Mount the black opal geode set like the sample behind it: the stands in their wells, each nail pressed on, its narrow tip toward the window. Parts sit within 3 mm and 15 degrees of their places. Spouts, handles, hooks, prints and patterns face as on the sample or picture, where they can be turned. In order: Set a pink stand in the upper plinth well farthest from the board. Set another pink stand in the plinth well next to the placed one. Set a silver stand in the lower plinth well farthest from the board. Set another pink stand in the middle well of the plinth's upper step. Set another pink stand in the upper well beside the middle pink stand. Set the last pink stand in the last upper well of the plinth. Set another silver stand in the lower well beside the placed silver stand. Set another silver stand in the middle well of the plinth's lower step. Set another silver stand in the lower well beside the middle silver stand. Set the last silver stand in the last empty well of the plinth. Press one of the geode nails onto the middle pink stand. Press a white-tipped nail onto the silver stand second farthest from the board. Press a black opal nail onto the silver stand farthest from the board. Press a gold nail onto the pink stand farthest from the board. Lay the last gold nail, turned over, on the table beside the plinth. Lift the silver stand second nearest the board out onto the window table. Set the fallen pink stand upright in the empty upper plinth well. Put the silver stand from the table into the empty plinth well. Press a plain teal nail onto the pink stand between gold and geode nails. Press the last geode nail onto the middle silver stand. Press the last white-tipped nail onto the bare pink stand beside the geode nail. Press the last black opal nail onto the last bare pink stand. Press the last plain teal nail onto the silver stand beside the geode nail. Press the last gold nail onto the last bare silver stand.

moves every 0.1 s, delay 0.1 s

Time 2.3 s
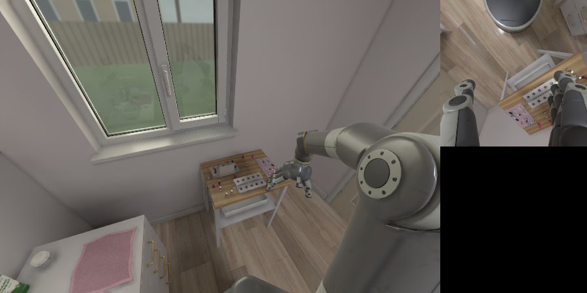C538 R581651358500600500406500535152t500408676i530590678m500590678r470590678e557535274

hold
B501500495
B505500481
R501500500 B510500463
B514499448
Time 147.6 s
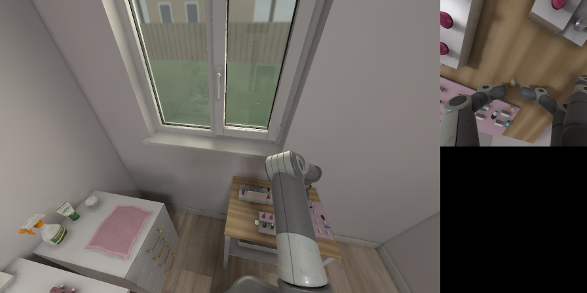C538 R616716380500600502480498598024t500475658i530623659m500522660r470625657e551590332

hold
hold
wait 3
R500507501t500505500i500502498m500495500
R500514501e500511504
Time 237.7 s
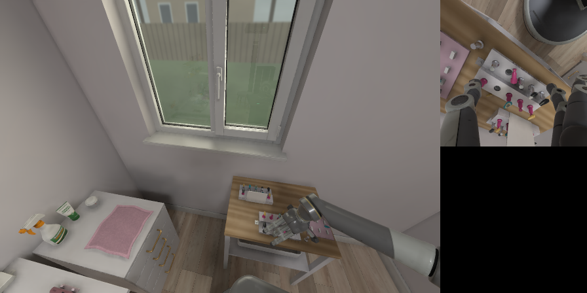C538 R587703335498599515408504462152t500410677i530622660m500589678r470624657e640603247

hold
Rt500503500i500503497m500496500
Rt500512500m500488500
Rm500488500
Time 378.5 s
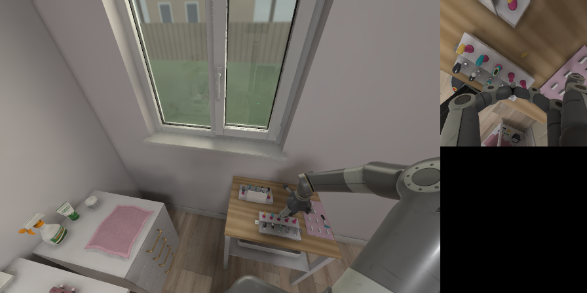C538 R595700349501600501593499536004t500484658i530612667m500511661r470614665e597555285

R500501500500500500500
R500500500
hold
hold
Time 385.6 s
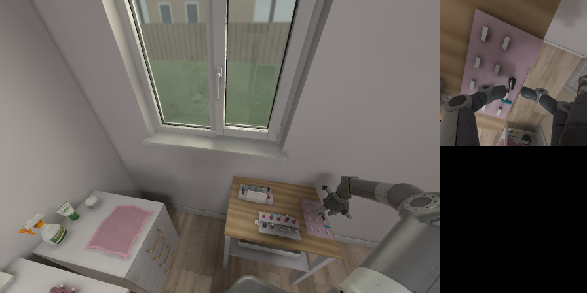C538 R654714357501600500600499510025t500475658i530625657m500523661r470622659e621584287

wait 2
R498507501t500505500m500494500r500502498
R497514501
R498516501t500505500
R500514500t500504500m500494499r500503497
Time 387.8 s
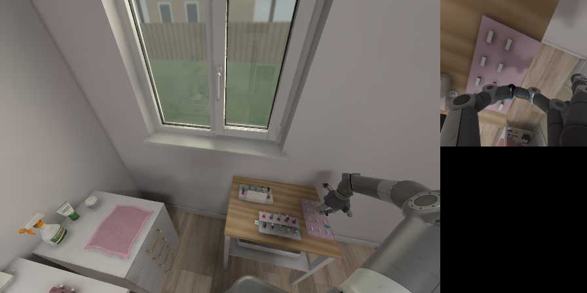C538 R652701357502600501599498517005t500482658i530614665m500510660r470614665e618575283

R476480496499471500500
R472493495500464500500
R470499494500462501500
R470500494499462501500
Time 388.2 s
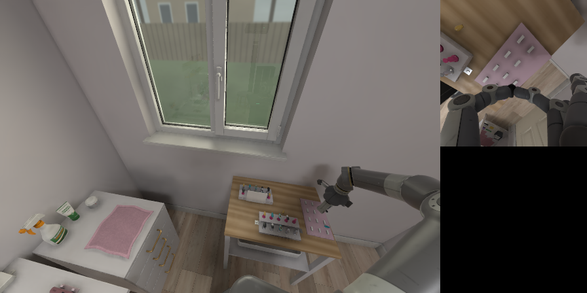C538 R640696355502600502578498563005t500482658i530614665m500510660r470613665e615568278

R470501494499461500500e501495491
R469500494500461500500e501496490
R470499493500462501500e500496491
R470500494500462501500e500496494
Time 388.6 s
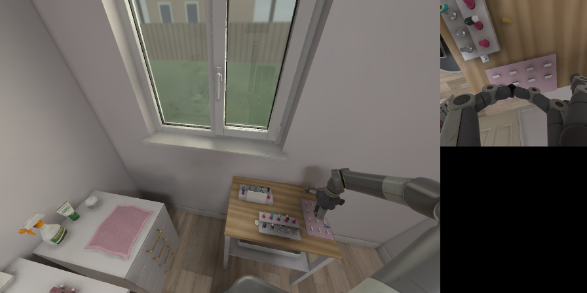C538 R628696353501600502536498593005t500482658i530614665m500510660r470613665e615565274

R469500495500462500500e500497495
R470500494499462500500
R470500493499462500500
R470501494500463501500
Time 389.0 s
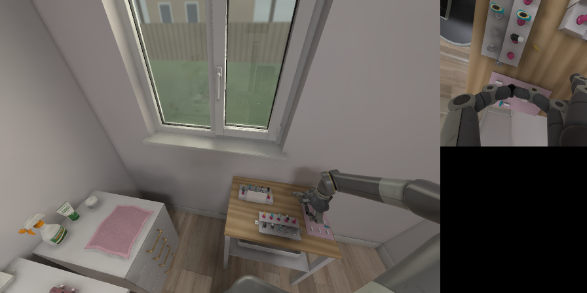C538 R613696350500600502471498596005t500482658i530614665m500510660r470613665e615564272

R473504495500467501500
R478508496500473500500e504505502
R487510498500483500500
R496508499
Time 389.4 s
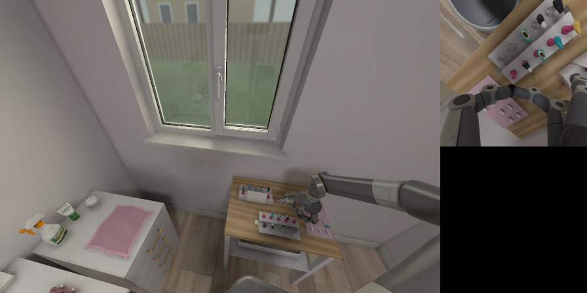C538 R604699348499600502435498576005t500482658i530614665m500510660r470613665e616565273

R499504499
R500501500500500500500
R500500500
hold
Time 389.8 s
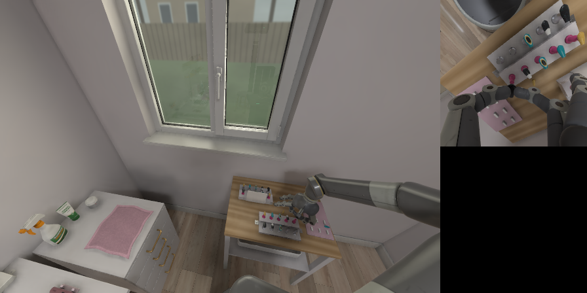C538 R604700348499600502434498575005t500482658i530614665m500510660r470613665e616566273

R500500500
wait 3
R499510500r500501500
R499518500500501500500i500501499
R500518500r500501500
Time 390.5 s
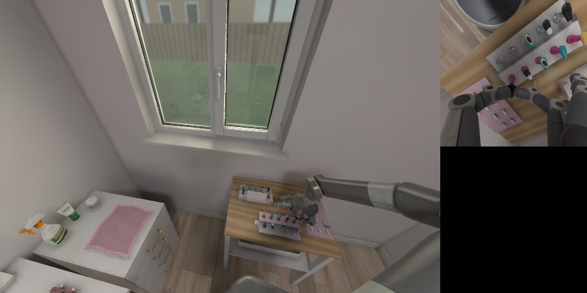C538 R603705348499600501435498576005t500482658i530614665m500510660r470615665e617568275

R500514500
R500512500500500500500i500501499r500501499
R499513500
R500515500
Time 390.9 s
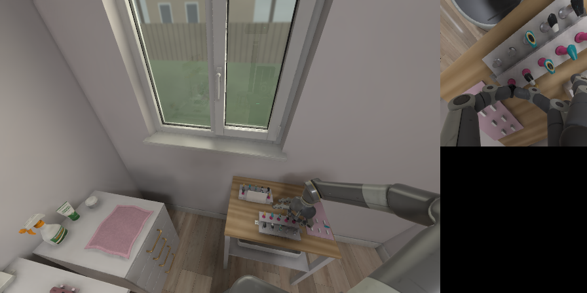C538 R604709349499600502435498576005t500483655i530615664m500511659r470615664e618571278

R499516499i500501500
R499516499
R498513499
R498505499500499501500
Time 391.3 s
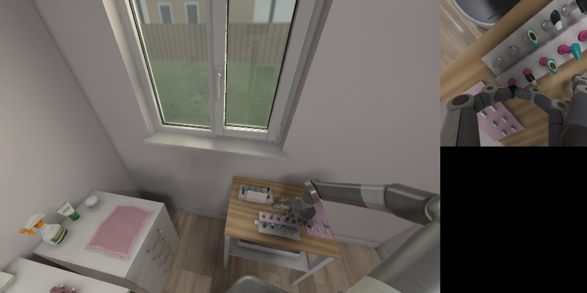C538 R604709349500600501435499576005t500483653i530616664m500512658r470616664e618571279

R498497498501497502500
R500495497504491505500
R501495497507483508500e522513469
R501496498505472506500m500495497e524520474
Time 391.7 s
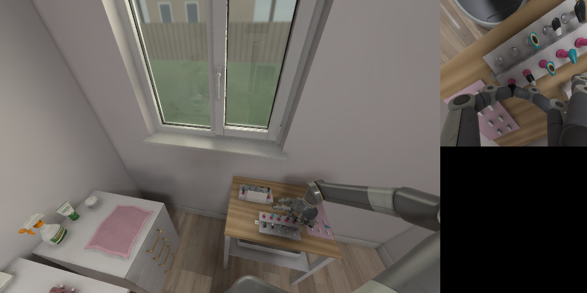C538 R604706347491599507422489561004t500483657i530616664m500511661r470616664e622572271

R500498499502463502500m500494497e516518488
R498500501500468500500t500503499
R498501500499479499500
R499502500499489497500
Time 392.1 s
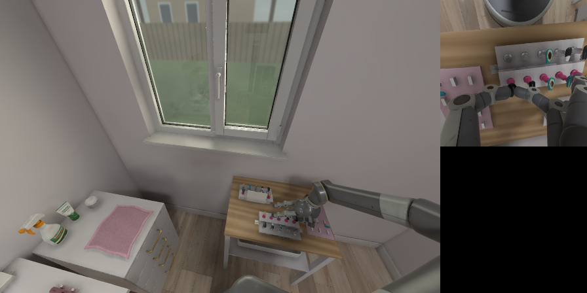C538 R604707347490599503404490524004t500483657i530616664m500510661r470616664e626577269

R498504500499497496500
hold
R500502500499500499500
R500502500
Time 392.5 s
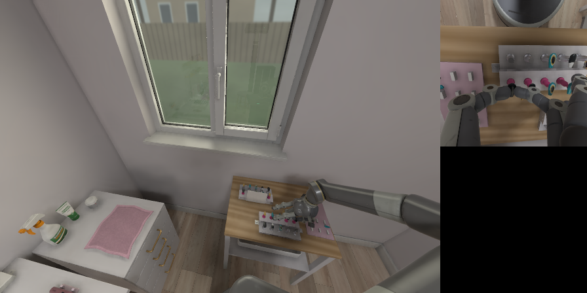C538 R603707348493600502403493523004t500483657i530616664m500510661r470616664e624576271

hold
hold
R500499499
R500496499
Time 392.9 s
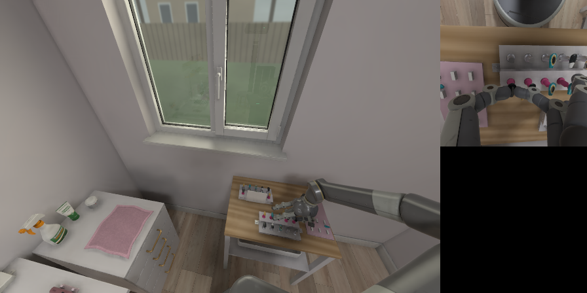C538 R603707347493600501403493523004t500483657i530616664m500510661r470616664e624576271

Ri500499501r500499501
R500498500r500498502
Ri500498501r500497502
Ri500499500r500496503
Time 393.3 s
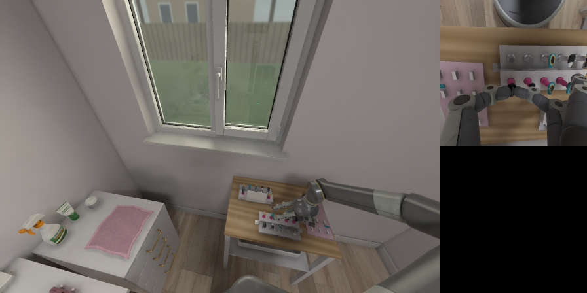C538 R603706347493600501403493523004t500483657i530615665m500510661r470614665e624575271

Ri500499500r500496502
Ri500496503r500496502
Ri500494504r500496502
Rr500498502
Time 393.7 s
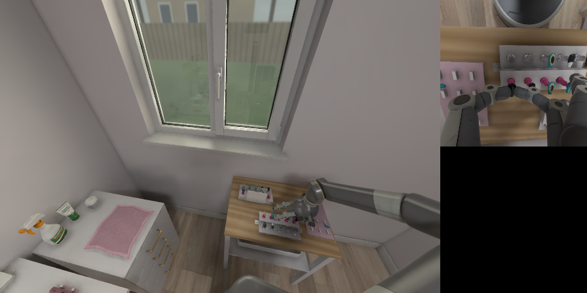C538 R604706347493600501403493523004t500483657i530610668m500510661r470609668e624575271

R499502500t500501499i500501499m500498497r500503499
R499503500t500497500i500510493m500505498r500510493
Rt500494501i500514489m500510499r500514489
Rt500494501i500513490m500510499r500513490
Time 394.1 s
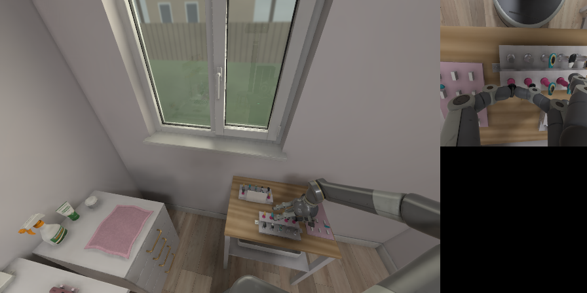C538 R603707347493600501403493523010t500481657i530617663m500514660r470617663e624576271

Rt500495501m500508500
Rm500503500
Rt500499500
hold
Rt500497500m500503500
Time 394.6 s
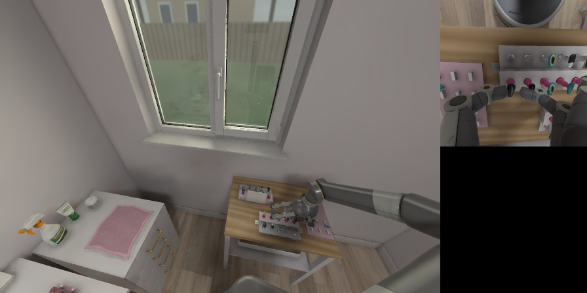C538 R603707347493600501403493523022t500476658i530625657m500521660r470625657e624576271

R500498500
R501495500500501500500t500497500m500503500
R502489499500503500500
R505485499500507500500
R511486498500519500500
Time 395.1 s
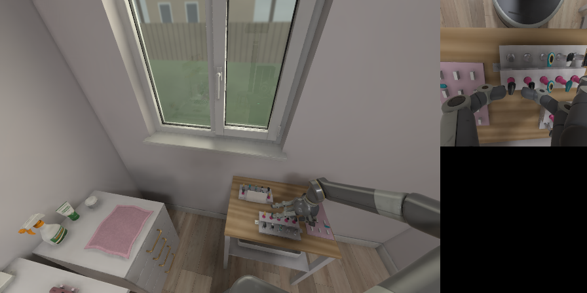C538 R604703347493600502404493528027t500474658i530625657m500524660r470625657e623573269

R518490498500532499500e497491491
R522496498499540499500
R524499498499543500500
R524500498499544500500
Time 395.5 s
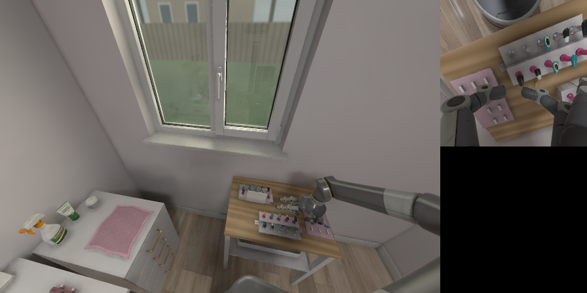C538 R613700346496600504434494575027t500474658i530625657m500524660r470625657e621569267

R524500497499544499500e496494500
R523500498499544499500e496495501
R523500498499543499500e495495503
R523500498499543500500e495496504
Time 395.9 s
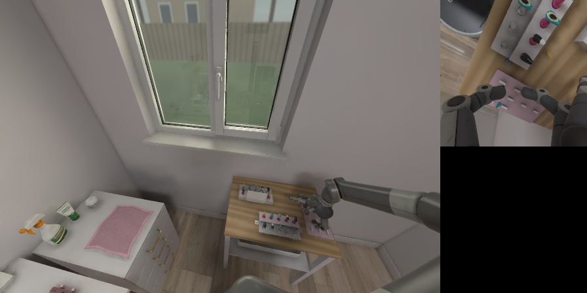C538 R624700345500600504496496600027t500474658i530625657m500524660r470625657e619567268

R523500498499544500500e496497504
R525499498499544500500e497498505
R524499498499543500500e497499506
R524500498499544500500e498500506
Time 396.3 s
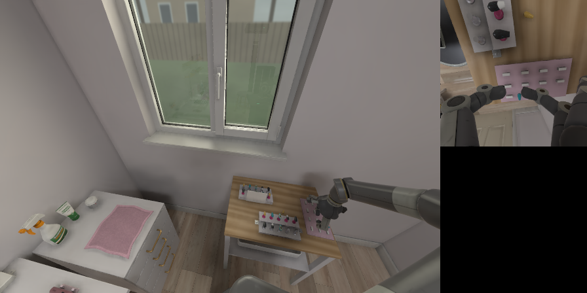C538 R633700344501600502552498585027t500474658i530625657m500524660r470625657e618567270

R524500498499544500500e499501506
R524500498500543500500
R523501498500543500500
R522505498500542501500
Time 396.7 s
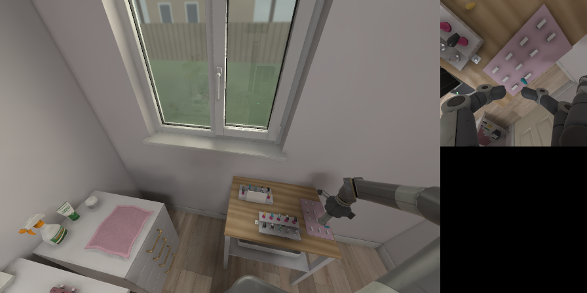C538 R644701343501600500594499534027t500474658i530625657m500524660r470625657e617567273

R521512498500538501500
R516525498500527500500e509518509
R508535499500516500500
R503529500
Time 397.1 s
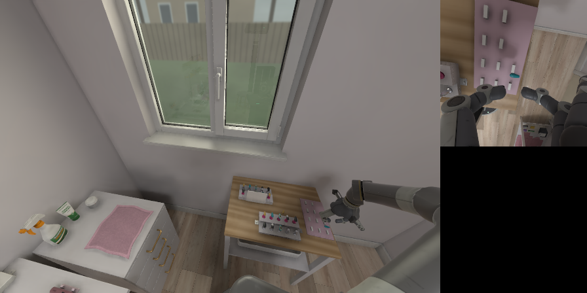C538 R652710343499600500598501483027t500474658i530625657m500524660r470625657e621575277

R501516500500501499500
hold
R499501500
hold
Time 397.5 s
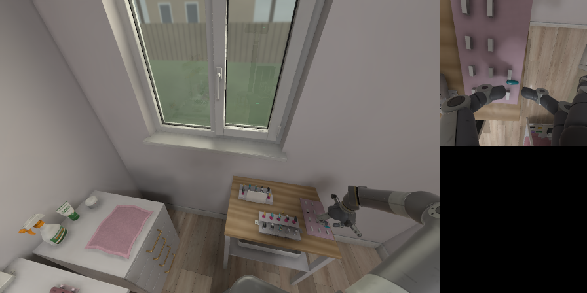C538 R652714343500600500598500481027t500474658i530625657m500524660r470625657e622577279

hold
hold
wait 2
R500506500500499499500
R499512501500498499500
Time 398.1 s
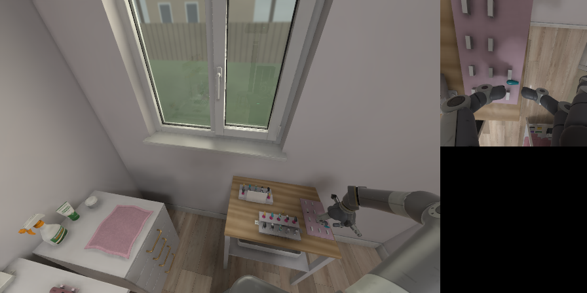C538 R652715343501600500598499482027t500474658i530625657m500524660r470625657e622577279

R499514501500499499500
R500511501
R500508500
R500505500
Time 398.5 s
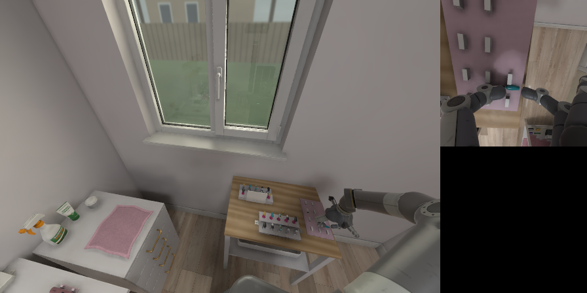C538 R652721343501600500599498483027t500474658i530625657m500524660r470625657e622580281

R500503500
hold
hold
Rt500506500m500495500
hold
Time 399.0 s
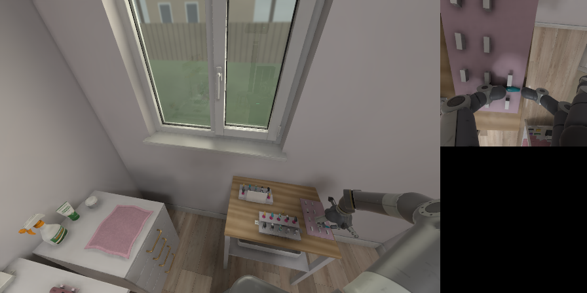C538 R652721343501600500599499483024t500475657i530625657m500522660r470625657e623580281

hold
Rt500499500m500499500
Rt500499500i500497502m500498499r500498502
Ri500496504r500496503
Ri500494505m500498499r500496504
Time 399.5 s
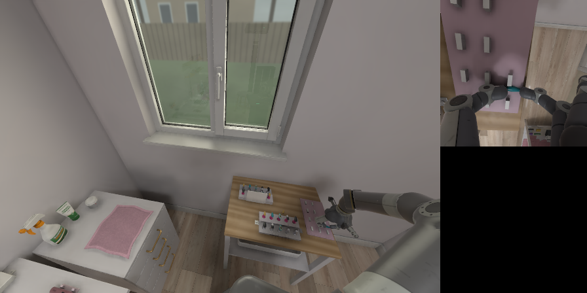C538 R652721343502600500599498483021t500477657i530623659m500521660r470623658e622580281

Ri500494505r500497503
Ri500496503r500495504
Rt500501500i500497502r500497502
Rr500499501
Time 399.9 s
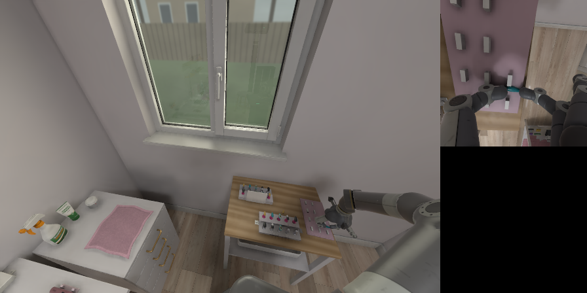C538 R652721343501600500599499483021t500476657i530617663m500520660r470616665e622580281

hold
Ri500499501
R499500500
hold
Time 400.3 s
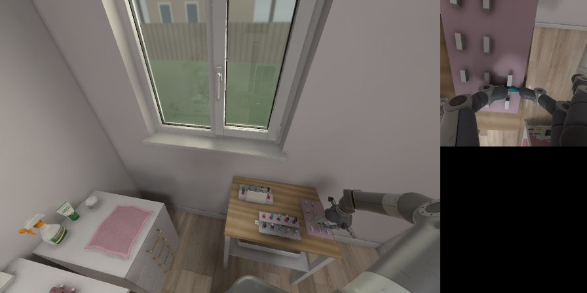C538 R652721343501600500599498483020t500477657i530616664m500520660r470619662e622580281

R497500500
R495500499500501500500
R493500499
R492500498500501500500
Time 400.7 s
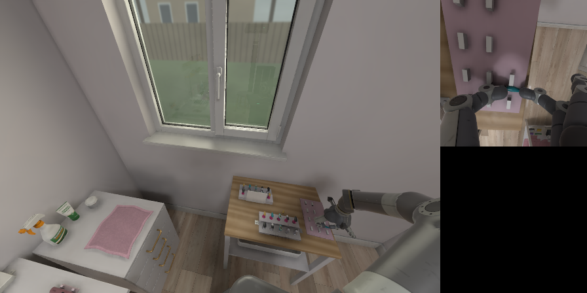C538 R650721343501600500598499482020t500477658i530615665m500520660r470619662e622579282

R492500499500501500500
R493500500500501500500
R493500501500501500500
R494500502500501500500
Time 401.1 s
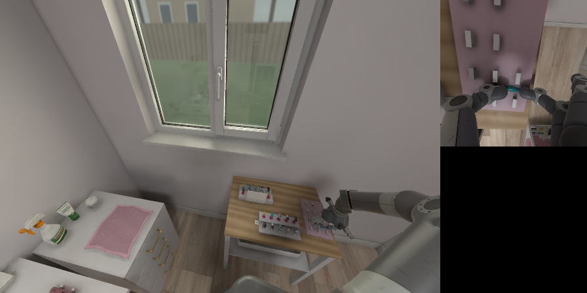C538 R647721343501600500598498480020t500477657i530615665m500520660r470619662e620578282

R496500502
hold
hold
hold
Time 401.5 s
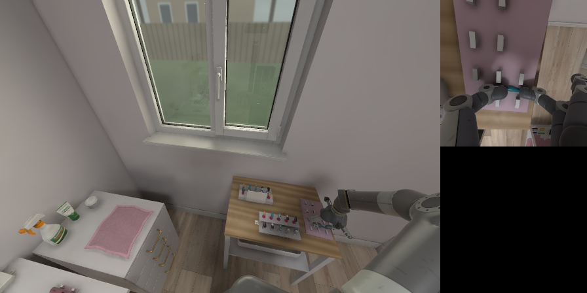C538 R646721343501600500598498480020t500477658i530615665m500520660r470619662e620578283

Rm500499500
Rm500499500
Rt500498500m500502500
Rt500497500m500503500
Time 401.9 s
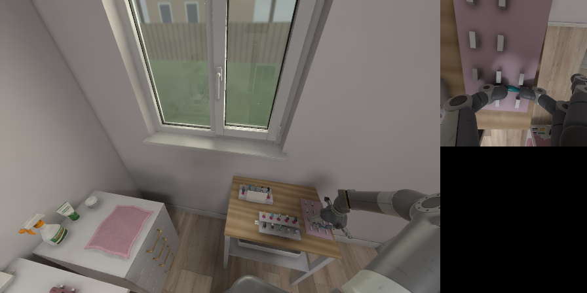C538 R646721343501600500598499480020t500477658i530615665m500521660r470619662e620578283

hold
hold
hold
Rt500499500
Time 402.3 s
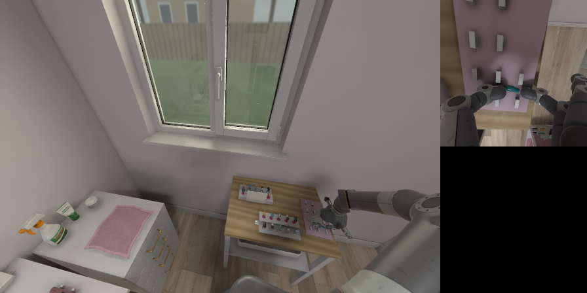C538 R646721343501600500598499480026t500474657i530615665m500523660r470619662e620578283

Rt500499500
hold
R500499500i500504497r500502498
hold
Ri500505496r500503497
Ri500505496r500505496
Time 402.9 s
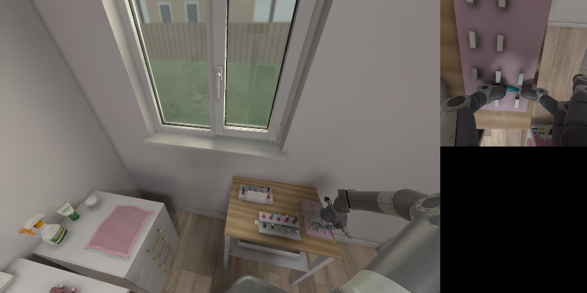C538 R646721343501600500598498480026t500474657i530620661m500523660r470618663e620578283

Ri500505496m500501500r500505496
R500499500t500501500m500498499r500506495
R500496500t500503499i500499500m500495498r500502498e501498496
R499491500500501500500t500501500i500501499m500498500r500502498e500495495
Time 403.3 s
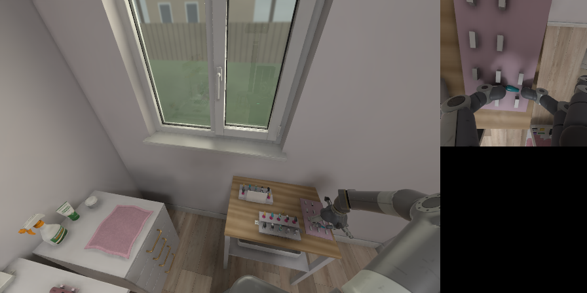C538 R646720343502600500598498480024t500474657i530623658m500522659r470623659e620577282

R499486499500502500500m500501501r500502498
R499483500500509500500t500500501
R500483500500521500500
R500488500500532500500
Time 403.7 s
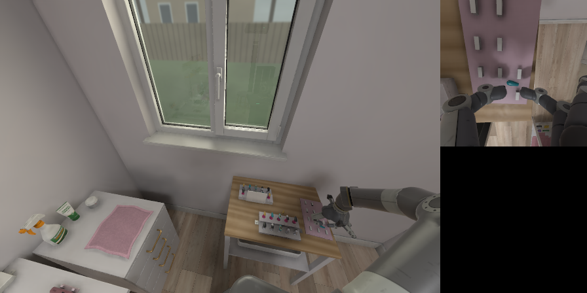C538 R645714343502600500593498465024t500475658i530625657m500522660r470624657e617572281

R499494501500539500500e490494508
R498499501499542500500e492497509
R499500501500542500500
R500500500500542500500
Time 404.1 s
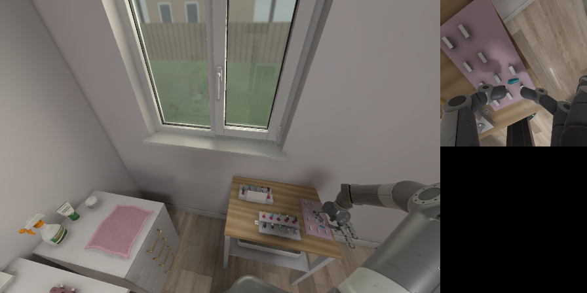C538 R645712343501600499555498416024t500475658i530625657m500523660r470625657e613570285

R499500500500542500500
R499501501500540500500
R499503500500536500500
R500504499500526500500
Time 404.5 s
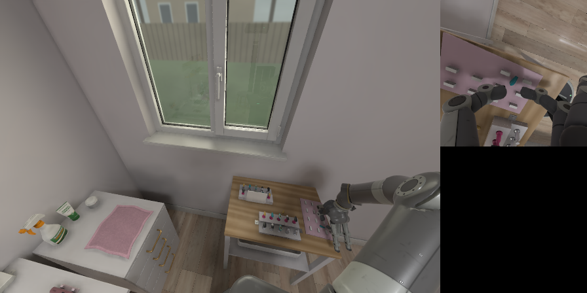C538 R645713343500600499492499400024t500475658i530625657m500523660r470625657e609569290

R500504500500513500500
R500504500500504500500e502503501
Re503502499
hold
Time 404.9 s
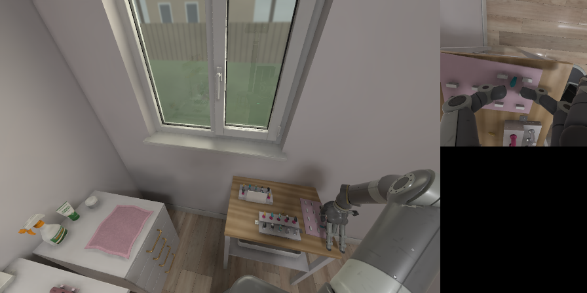C538 R645714343500600499485498401024t500475658i530625657m500523660r470625657e609570291

hold
hold
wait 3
R500507500500504500500t500506500m500495500
R500514500500508500500
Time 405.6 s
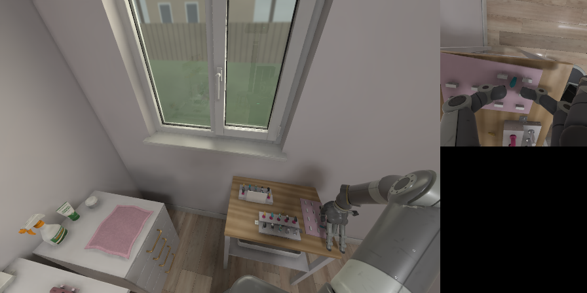C538 R645715343500600499485499401024t500475658i530625657m500523660r470625657e609571292

R499516500m500495500
R500513500t500504500m500495500
R500509499m500495500
R500504500t500503500m500495500
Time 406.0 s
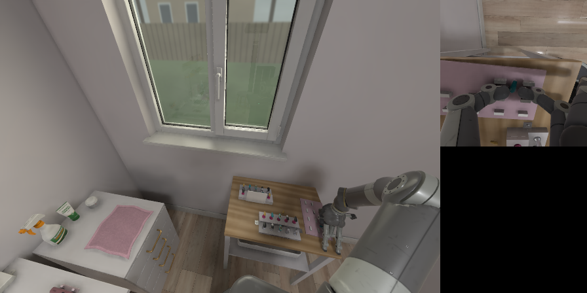C538 R645721343499600499478498402012t500481658i530625657m500516660r470625657e610574294

R500502500t500503500m500495500
Rt500504500m500495500
Rt500504500m500495500
Rt500504500m500495500
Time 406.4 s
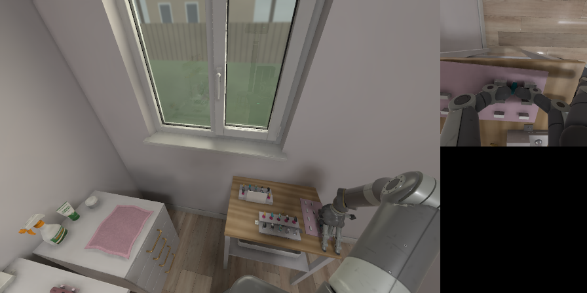C538 R645721344500600499479499402004t500484658i530625657m500511660r470625657e610575294

Rt500501499i500499501m500497498r500499500
Rt500502498i500497503m500495497r500496504
R500502499i500495504r500493505
R500501499
